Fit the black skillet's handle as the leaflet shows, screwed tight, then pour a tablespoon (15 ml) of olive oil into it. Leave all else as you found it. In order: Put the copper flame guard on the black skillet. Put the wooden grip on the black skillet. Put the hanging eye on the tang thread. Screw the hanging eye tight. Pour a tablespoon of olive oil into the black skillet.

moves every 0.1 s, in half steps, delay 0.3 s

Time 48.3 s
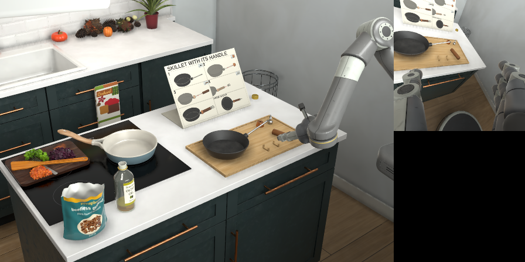C529 R599735671500544590592465517152t500408676i530590678m500590678r470590678e649644669

hold
B500500502
B500500508
B500500517
B500500526
B500500534
R501500498 B500500542
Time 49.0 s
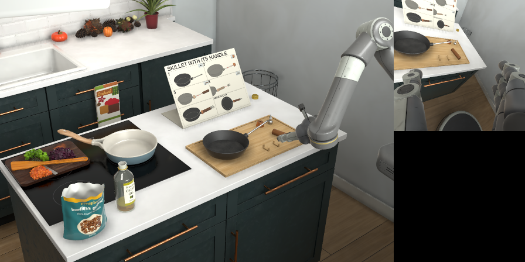C529 R598735669499544590592465519152t500408676i530590678m500590678r470590678e648644668

B500500549
B500500555
B500500561
R501500498 B500500566
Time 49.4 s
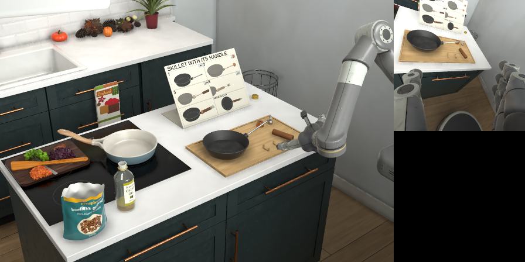C529 R595735655488544589589465529152t500408676i530590678m500590678r470590678e645644661

B500500571
B500500574
R500498500 B500500577
B500500579
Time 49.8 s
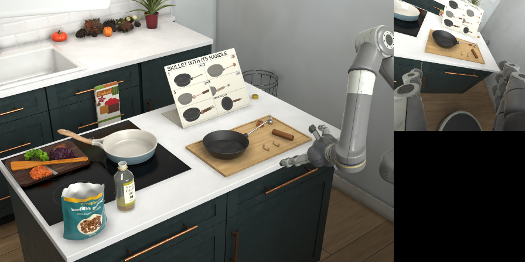C529 R594735631471544585582465546152t500408676i530590678m500590678r470590678e642644647

B500500581
B500500580
B500500580
B500500578
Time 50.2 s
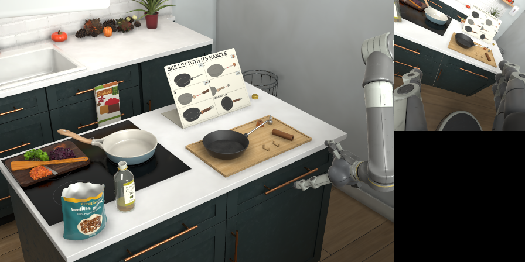C529 R598735601452544576568465564152t500408676i530590678m500590678r470590678e641644629

B500500575
B500500572
B500500568
B500500563
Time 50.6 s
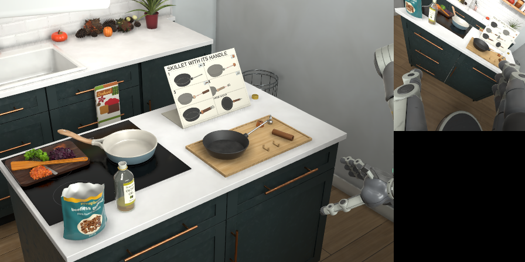C529 R610735573435544562551465579152t500408676i530590678m500590678r470590678e645644611

R499500502 B500500557
B500500551
B500500544
B500500536
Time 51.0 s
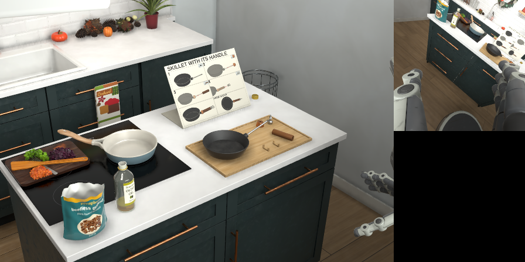C529 R625735553424544547534465587152t500408676i530590678m500590678r470590678e652644596

R499500502 B500500528
B500500520
B500500512
R497500501 B501500504
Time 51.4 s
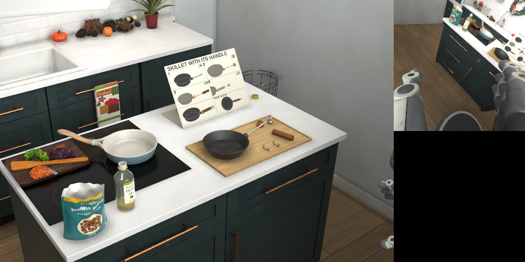C529 R636735542418544537522465591152t500408676i530590678m500590678r470590678e658644587

B509500500
B521500499
B534500499
B545500499
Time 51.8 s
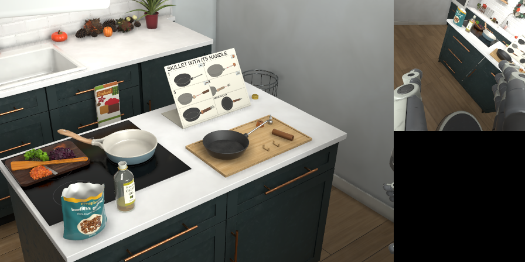C529 R638735540417544534519465592152t500408676i530590678m500590678r470590678e660644585

B553500500
B558500500
B561500500
B560500500
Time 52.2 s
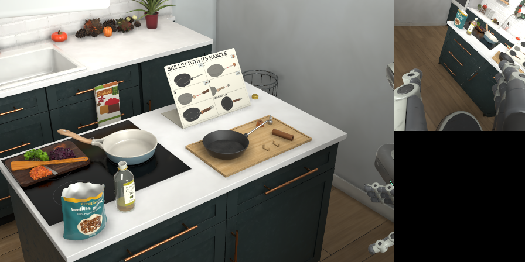C529 R621735539417544534519465592152t500408676i530590678m500590678r470590678e645644584

B556500500
B549500499
B540500499
B529500500
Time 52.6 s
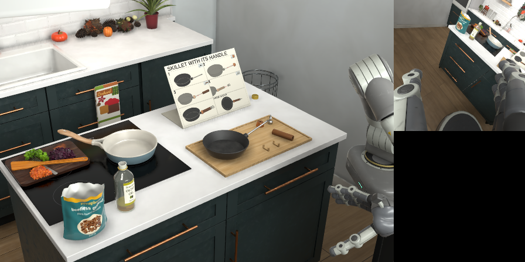C529 R594735537417544534519465592152t500408676i530590678m500590678r470590678e619644583

R504498502 B517500500
B505500497
B500500488
B499500474
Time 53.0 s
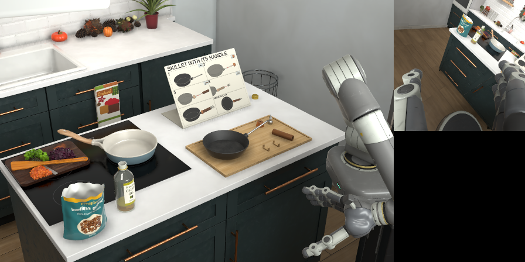C529 R578735536417544535520465592152t500408676i530590678m500590678r470590678e601644581

B500500460
R495500502 B500500448
R498500504 B500500439
B499500432
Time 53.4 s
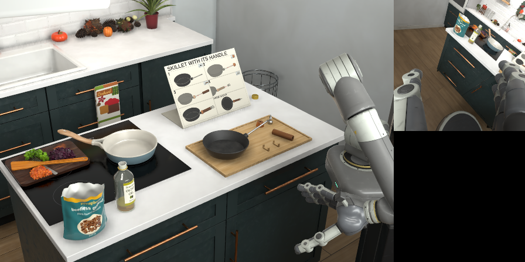C529 R573735540419544539525465590152t500408676i530590678m500590678r470590678e598644584

B500500429
B500500429
B500500432
B500500438
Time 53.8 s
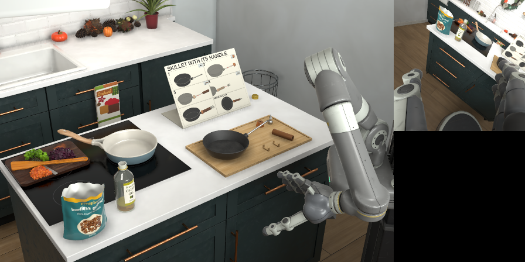C529 R557735559428544554542465584152t500408676i530590678m500590678r470590678e590644595

B500500446
B500500458
B500500471
B500500485
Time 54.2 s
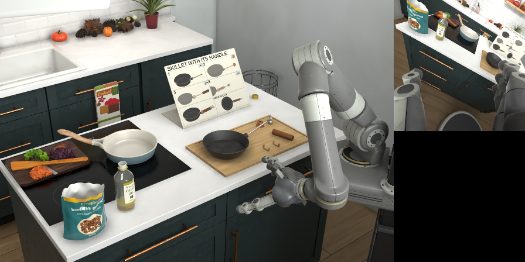C529 R544735580441544567558465574152t500408676i530590678m500590678r470590678e584644610

R502500496
hold
hold
hold
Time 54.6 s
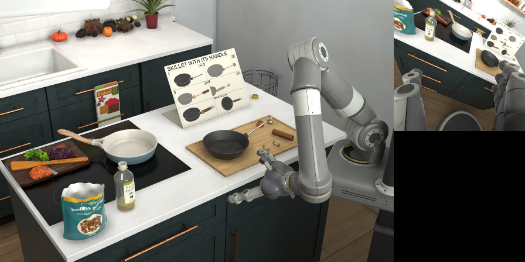C529 R541735589446544572563465569152t500408676i530590678m500590678r470590678e582644617

hold
Ri500503499r500503499
Ri500513494r500513494
Ri500520490r500520490
Ri500528483r500528483
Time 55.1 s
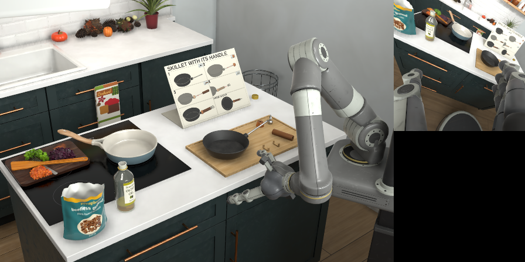C529 R541735588446544572563465569152t500408676i530590678m500590678r470590678e582644617

Ri500522485r500522485
Ri500512491r500512491
Ri500506495r500506495
Ri500503497r500503497
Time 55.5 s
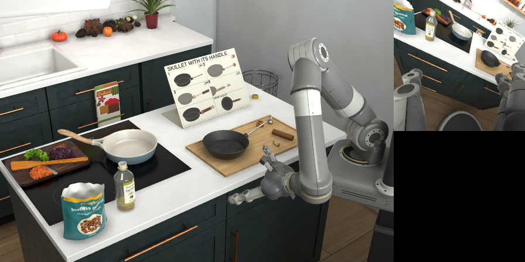C529 R541735588446544572563465569152t500407676i530615665m500590678r470615665e582644617

Rt500501500m500499500
R504502521504502491500t500509500m500491500
R510504554508504475500t500512500m500488500
R515506584512508462500t500511500m500489500
R517506605516510452500t500509499m500490499
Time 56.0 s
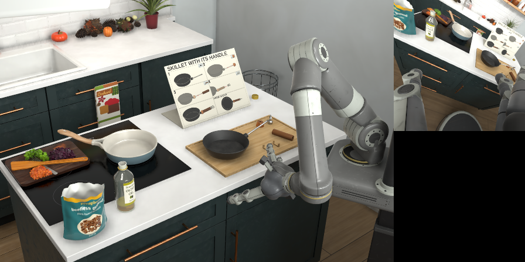C529 R541735588446544572563465569152t500408676i530622659m500590678r470622659e582644617

R518508612520510448500t500507499m500489499e507486561
R520510612519510445500t500507500m500489500e504492554
R522510613518510447500t500507500m500488500e508492549
R521510615514510450500t500507500m500488500e509494545
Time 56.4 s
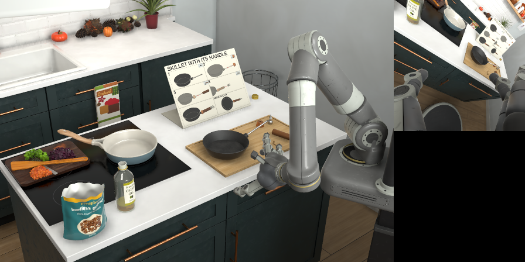C529 R544736605462549578554443562131t500421676i530621660m500575679r470621660e584641627

R520512612507508453500t500508500m500488500e516490554
R520512612496506457500t500508500m500488500e528484564
R520512608489504465500t500509500m500488500e541478567
R519512599484502472500t500509500m500488500e551478565
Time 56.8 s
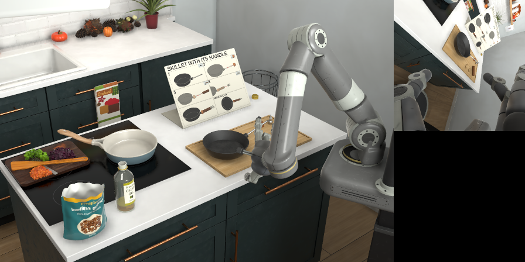C529 R550739631488549587528418550109t500429676i530621660m500561678r470621660e586639639

R517510594479502472500t500510500m500488500e562474548
R518512598477502471500t500510500m500489500e568470530
R520512604477502473500t500510500m500495500e563476531
R521514606475502477500t500509500m500496500e556484536
